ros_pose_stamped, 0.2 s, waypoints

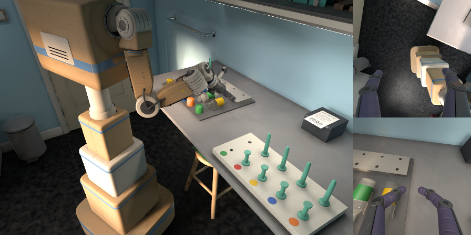R 356 -493 91, 65 -26 -71, -35 -94 3, 25, tips 0 -21 146, 0 21 147. L 272 215 200, 0 0 -100, 0 -100 0, 126, tips 0 75 146, 0 -74 147. Base. Camera -563 -919 671, 64 52 -57, 61 -79 -4
right_pose: {position: {x: 0.3556, y: -0.4925, z: 0.0911}, orientation: {x: 0.911, y: -0.157, z: 0.372, w: 0.081}}
right_gripper: {position: 0.0251}
right_thumb: {thumb_x: 0.0000, thumb_y: -0.0211, thumb_z: 0.1460}
right_index: {index_x: 0.0000, index_y: 0.0205, index_z: 0.1469}
left_pose: {position: {x: 0.2720, y: 0.2147, z: 0.2000}, orientation: {x: 1.000, y: 0.000, z: -0.001, w: 0.000}}
left_gripper: {position: 0.1261}
left_thumb: {thumb_x: 0.0000, thumb_y: 0.0746, thumb_z: 0.1460}
left_index: {index_x: 0.0000, index_y: -0.0740, index_z: 0.1466}
base: {forward: 0.0000, left: 0.0000, turn_left: 0.000}

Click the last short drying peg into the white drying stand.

right_pose: {position: {x: 0.3916, y: -0.4466, z: 0.0924}, orientation: {x: 0.916, y: -0.119, z: 0.379, w: 0.061}}
right_gripper: {position: 0.0249}
right_thumb: {thumb_x: 0.0000, thumb_y: -0.0210, thumb_z: 0.1459}
right_index: {index_x: 0.0000, index_y: 0.0204, index_z: 0.1470}
left_pose: {position: {x: 0.2719, y: 0.2146, z: 0.2000}, orientation: {x: 1.000, y: 0.000, z: -0.001, w: 0.000}}
base: {forward: 0.0000, left: 0.0001, turn_left: 0.000}
